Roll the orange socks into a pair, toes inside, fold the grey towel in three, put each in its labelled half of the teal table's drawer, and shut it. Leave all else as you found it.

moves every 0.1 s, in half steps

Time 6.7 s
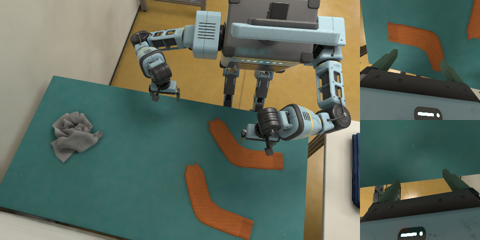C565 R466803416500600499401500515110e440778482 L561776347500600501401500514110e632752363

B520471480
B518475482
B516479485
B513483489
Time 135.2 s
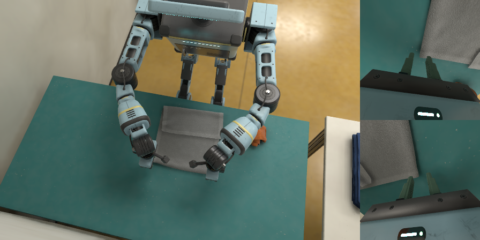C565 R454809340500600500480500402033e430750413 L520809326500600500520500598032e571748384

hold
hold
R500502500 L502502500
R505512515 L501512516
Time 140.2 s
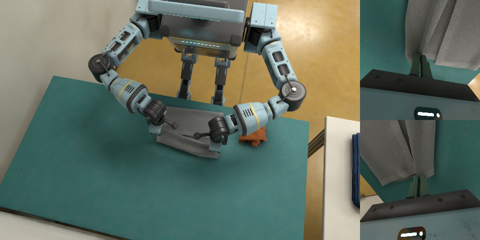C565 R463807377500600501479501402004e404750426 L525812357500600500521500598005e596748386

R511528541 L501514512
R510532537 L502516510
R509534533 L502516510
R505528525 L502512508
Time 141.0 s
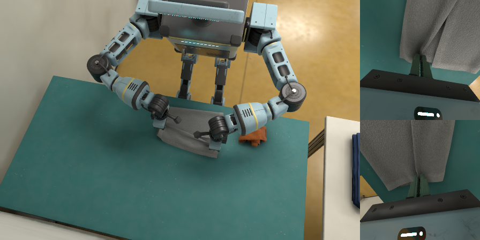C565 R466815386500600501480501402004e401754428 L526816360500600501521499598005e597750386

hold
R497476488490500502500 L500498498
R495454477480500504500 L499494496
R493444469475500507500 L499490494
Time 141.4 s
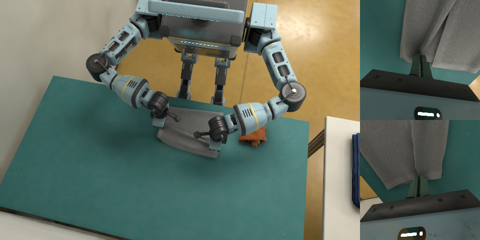C565 R465810384499600494480494402004e400751429 L525816360500600501521499598005e597750386

R493446467475500507500 L499492494
R494450462473500506500 L498492492
R493456459471500506500 L498490492
R493460459471500506500 L498488492
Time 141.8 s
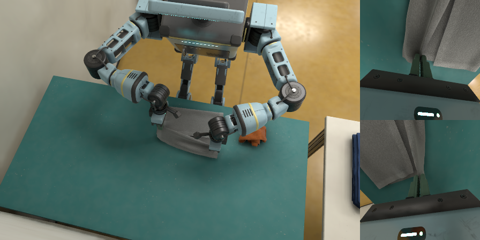C565 R464799376494597475480474405004e400746429 L525814358500600501521499598005e596749386

R493466459473500506500 L498490492
R494474462477500505500 L500492492
R496482470481500506500e502484500 L501492494
R496490482487500505500e502490500
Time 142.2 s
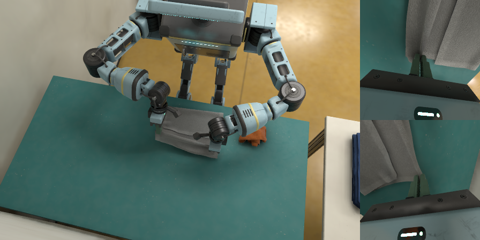C565 R463794368491591459482458411004e400743429 L525811357500600501521499598005e595748386

R499496494494500501500e502494500
Re500502500
hold
hold
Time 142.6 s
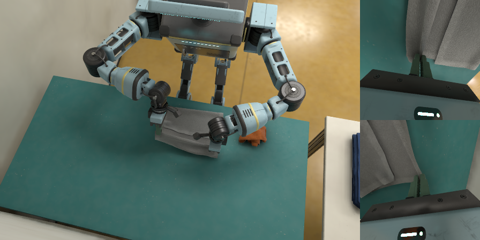C565 R463793367491590457482456412004e400743429 L525811357500600501521499598005e595748386

hold
R499520513502500500500 L500506502
R499538525504500499500 L501512504
R501546535506500499500 L501514506
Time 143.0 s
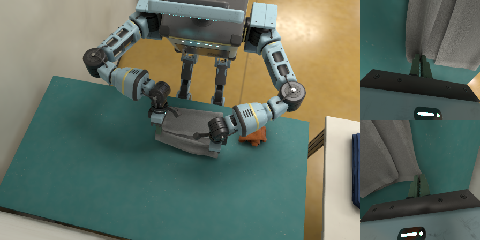C565 R463797370491590458482457412004e399745430 L525812357500600501521499598005e595749386

R504540538508500498500 L502512508
R507540543510500500500 L502512510
R507538543510500500500 L502512510
R506536540510500498500 L502512508
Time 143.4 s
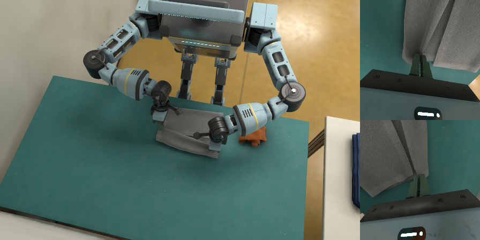C565 R464806379492593464482463409004e398749431 L525815359500600501521499598005e596750386

R503532532508502498500 L501510506
R502518520506500499500
hold
R500500500
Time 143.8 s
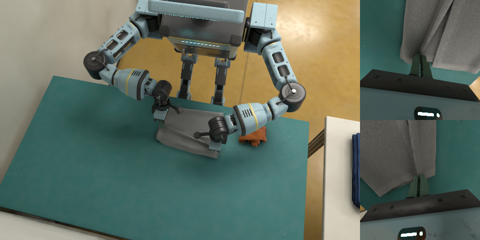C565 R465810383493594467481467408004e398752431 L525816360500600501521499598005e596751386

hold
R499496496
R500474480494500501500e505480495 L500500498
R498454462490500502500e509468492 L499500496
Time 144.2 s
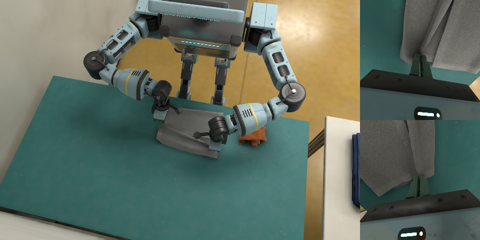C565 R465809382493594467481466408004e398750431 L525816360500600501521499598005e596751386

R495452450488500503500 L499500494
R495462446490500502500 L498500492
R491484451492500502500 L498502492
R492504461498500500500 L498502492
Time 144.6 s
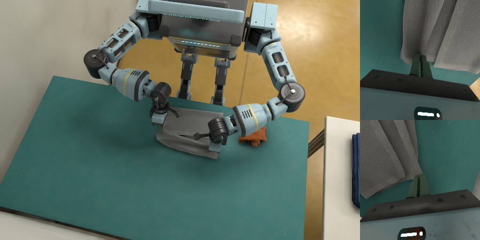C565 R464800371491591460482459411004e400746429 L525816358500600501521499598005e596751386

R493524475506500499500 L499504494
R493536485512500497500 L499504494e496494499
R492546500519500494500 L499504494
R494550511525500493500 L501504494
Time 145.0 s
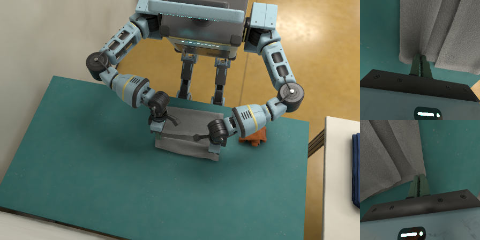C565 R462807367493594468481467407004e401750428 L525817357500600501521499598005e595750386

R498548519531500493500 L501506496
R500542520533500493510 L499504496500500500510
R501524514523500495506 L499504496500500500505
R499508506514500497516e507498494 L500502498500500500512
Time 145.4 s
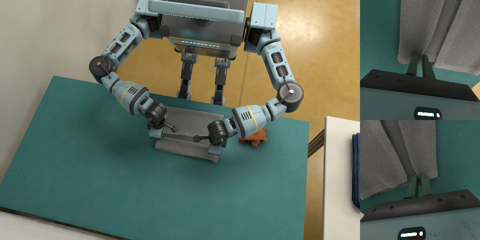C565 R462816371497599488480487403010e403754427 L525817356500600501521499598013e594750386

R500498500510500498500
R499494496510500498510 L500496500500500500516
R499480486511500496500 L499480488
R498466472511500496508 L496462472500500500508
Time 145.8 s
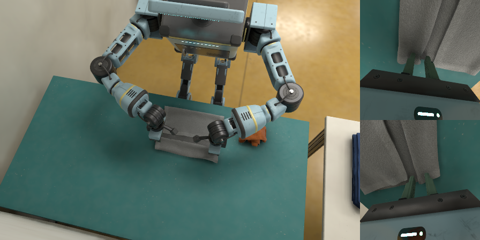C565 R461815370498600495480494402025e405753425 L525817356500600501521499598025e594750385

R496464454510500498500 L493460457
R496472444508500498500 L491470451
R498486462 L497484466
R499496486 L497494488
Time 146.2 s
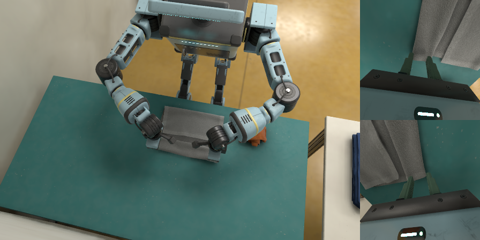C565 R460808361500600502479502402033e413751421 L523809347500600501521499598033e589748385

L500498500
hold
hold
hold
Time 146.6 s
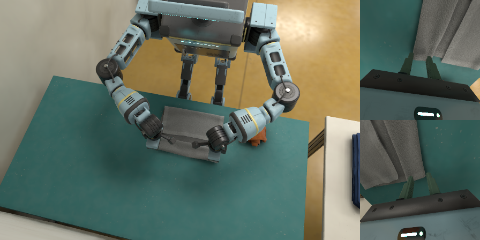C565 R460808360500600501480501402033e413751421 L523809346500600501521499598033e589747385

R499520496500500500493 L498518492500500500493
R498556490 L493550477
R499570488 L490564473
R500554492 L495554485
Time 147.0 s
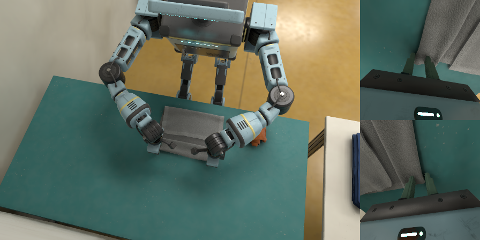C565 R460818359500600502480502402026e414756420 L522817343500600501521499598026e586752384

R500530498 L499530496
R500516502
R500512502500500500494 L500514502500500498493
R498510502 L501512504
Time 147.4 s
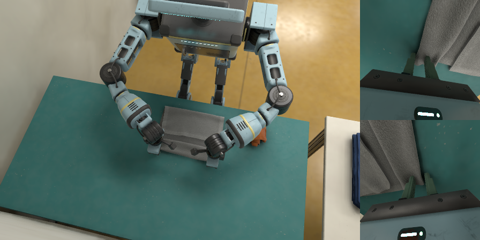C565 R460820359500600501480501402020e415757420 L522819343501600502521498598020e585753384

R499510506500500500488 L501510506498500498490
R499508504 L503508503
R499508504500500500495 L503508503500498500494
R501508506 L503508505
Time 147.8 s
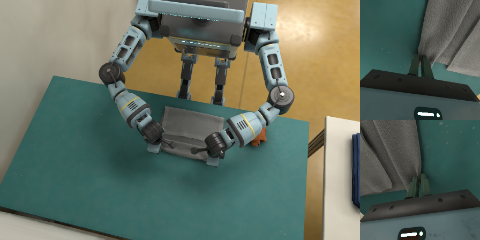C565 R461820360501600501480501402008e414757420 L522819344500600501520499598008e586753384

R501506506 L503508505
R502506508500500502500 L504508507500500498495
hold
L503508503500500500500
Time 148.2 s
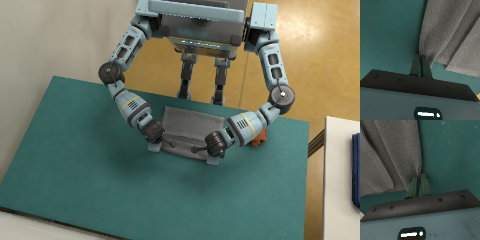C565 R461820360500600501480501402008e413757421 L522819345501600501520499598005e587753384

R498506502
hold
hold
R500472500496500501500 L502470502496500499500
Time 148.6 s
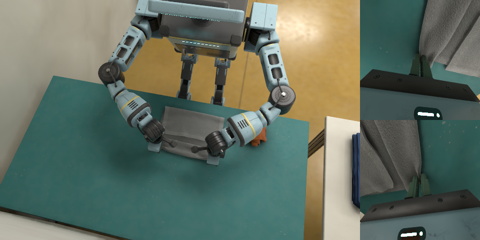C565 R461819361500600501480501402007e413757421 L523818345500600500520500598005e587753384

R500438502494502501500 L502430502494502499500
R500416508490502502495 L502406508490502502500
R502420518488500503500 L504410518488500503500e526450505
R504432530484500503500 L509422531486500503500e539452510
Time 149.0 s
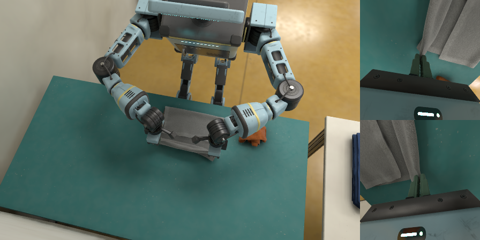C565 R461803363499600493479492403004e409750423 L523800347499600492521508597004e592745385

R506444540482500504500 L511434543484500503500
R509462553483500506500e468474523 L514454556482500504500
R513478563483500506500e467478526 L517474568482500504500
R513496569482500504500 L518496574482500504500
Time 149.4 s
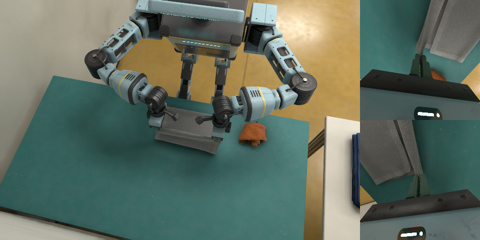C565 R463796373496598481479480404004e402745428 L526791358496598481521520596004e602738388

R514512573482500504500 L519516578482500504500
R513522569483500506500 L518530574484500503500
R512528563485502505500 L517540568484500503500
R510536555487502505500 L515548560484500503500
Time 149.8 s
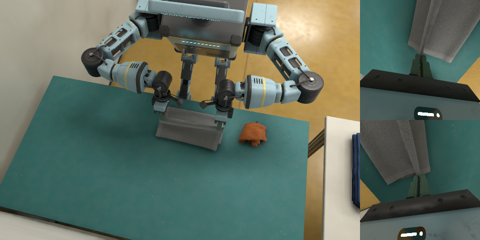C565 R466799388493595468480468408004e397747432 L529797374494595468520532593004e610741391

R508540547487500505500 L513552552486500503500e513522503
R506542540487500505500 L512552545488500503500
R506542536488500503500 L508550539490500502500
R504542530492500502500 L507548533492500502500
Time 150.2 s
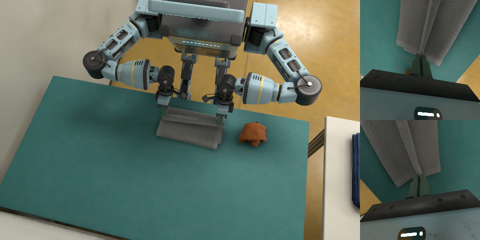C565 R468809398492591459481458411004e396752432 L532809385491591459519542589004e611747391

R503540524495500503510 L505542525494500501510
R503526514497500503507 L505526513496500501507
R501508504498500500500
hold
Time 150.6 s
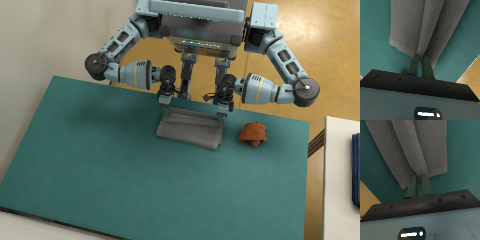C565 R469813401491590457481456412011e397756432 L533813387491590457519544588011e611751391

hold
hold
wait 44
R500502500500500500511 L500500500500500500511
hold
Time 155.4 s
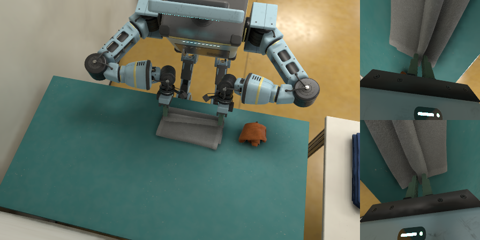C565 R469813401491590457481456412018e397756432 L533813387491590457519544588013e611751391

R500500500
hold
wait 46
R500500502502500500500 L500500502502500498500
R499494515516500497500 L509494512515500495500
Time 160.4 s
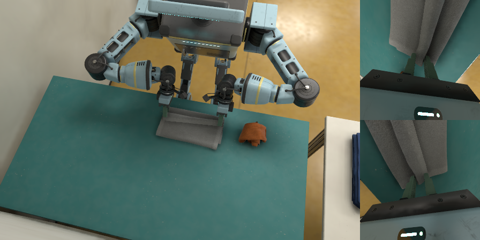C565 R469813401491590458481457412022e397756432 L533813387491590457519543588022e611751391

R496486528527500494500 L515486521527500494500
R489470523533500493500e481472514 L520472516533500493500
R482458512535500490500e478464519 L523460501535500492500
R472442494537500490500 L524444480535500492500
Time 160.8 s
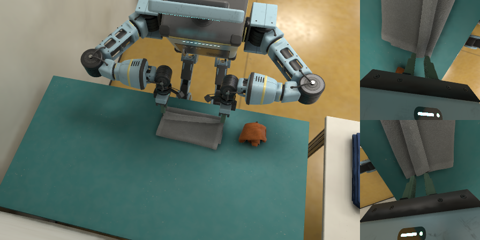C565 R466808405495598479479478405022e394751435 L537808390496598479521522595022e615746393

R468436482535500490500 L524438468533500493500
R477456487521500493500 L515458476522500495500
R491486496508500498500
L502500502502500500500
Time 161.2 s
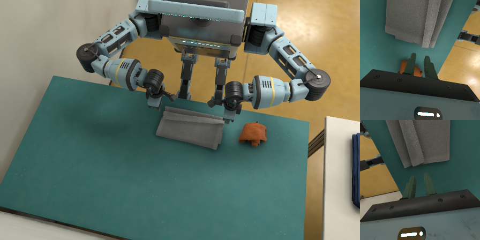C565 R461799402499600495479495402022e391747438 L540799386499600495521505598022e617742394

L500500502
R500500500
R502502498502500500493 L498502498502500500493
R515512484514500497500 L486512493514500497500e479500488
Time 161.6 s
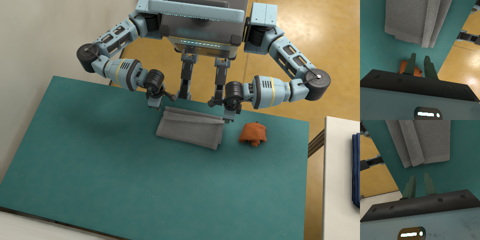C565 R462799402499600496479495402019e392747437 L540799386499600496521504598020e617742394

R528522469527500494491 L473524487525500493489
R534528460533500493500 L464530485533500491500
R536528459533500491497 L464528485533500493500
R534528466531500491500e553516460 L469530488531500493500
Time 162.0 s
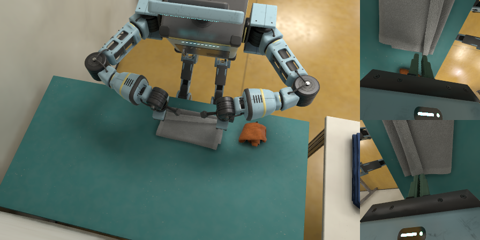C565 R468805395504598518479518404003e401752428 L533805383505598517521482596009e606745389

R531528471529500494495e554518464 L471530490529500494491
R525530474525500495500 L476534493525500495500
R519538482521500493500 L483538496522500495500
R512540491515500495500 L490542500516500497500
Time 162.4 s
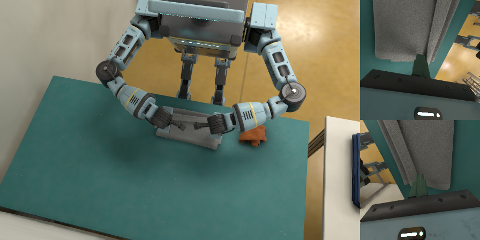C565 R473812389508593537480538409000e412756421 L528812381509593537520462591000e596751386

R506540499512500497500 L497542503510500498500
R502526502 L500528502506500499500
L500510500
hold
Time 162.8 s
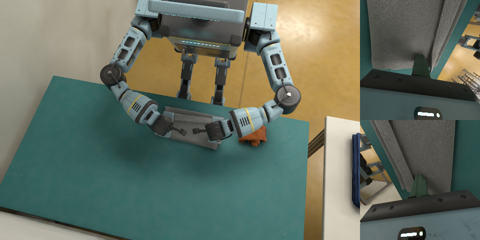C565 R474817389509590542481543412000e414760421 L528817381510590542519457588000e593755386

hold
R500500500 L500502502
R501498504 L501498506
R503498516 L503498516
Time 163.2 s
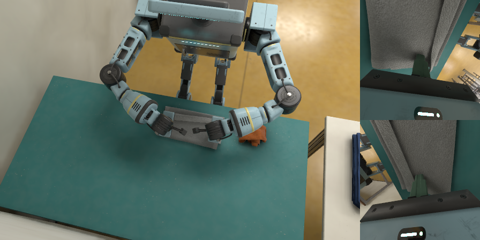C565 R475817390509591541480542412000e414760421 L528817382510590541519457588000e593755386

R505498525 L505498525498500500500
R506496527496500501500 L506496529496500501500
R506494527494500501500 L507494525494500501500e519488504
R505490525492500502500 L505494522493500504500
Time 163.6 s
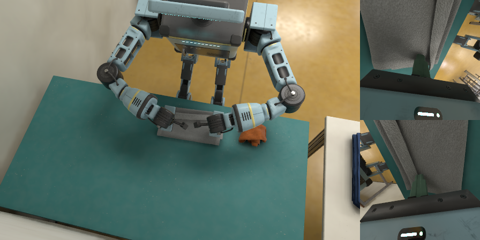C565 R476816396508592538480539410000e411760423 L529816388509592538520461590000e597754386

R505490525490500502500 L504492520489500504500
R503490524486500503500e481482508 L504492520486500503500
R505490523482500504500 L504492518482500504500
R505492523481500506500 L504494520480500504500
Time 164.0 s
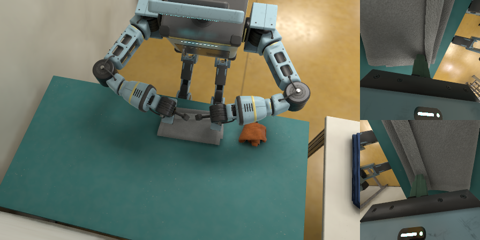C565 R477814401506596528479528406000e407757425 L530814392506596527521472594000e601752387

R505496523479500507500 L505496522480500504500
R505502522478500505500 L505500523480500504500
R503506522480500504500 L505502523478500505500
R505510522480500504500 L505506523480500504500e515492505
